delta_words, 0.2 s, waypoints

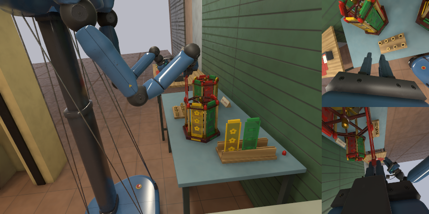R 121 277 1015, -5 66 75, -100 0 -6, 9. L 35 362 1334, 43 85 30, -38 47 -80, 24. Base. Camera 1447, -4 42 91, 100 9 0

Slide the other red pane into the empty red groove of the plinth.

R down 46 near 1 tipaway 0 close 3 L right 0 B500500500
